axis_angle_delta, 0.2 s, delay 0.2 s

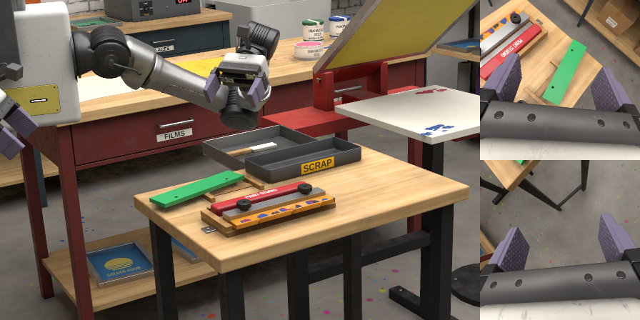R 494 26 199, 9 63 -77, 96 -25 -9, 94. L 371 460 205, 64 -57 -51, -64 -77 4, 94. Camera 1987 110 608, -93 21 -32, 24 97 -6

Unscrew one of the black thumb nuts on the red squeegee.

right position: 0.0 -0.1 0.0
left position: 2.1 -1.8 0.0; rotation: -0.01 -0.01 -1.00 2.7
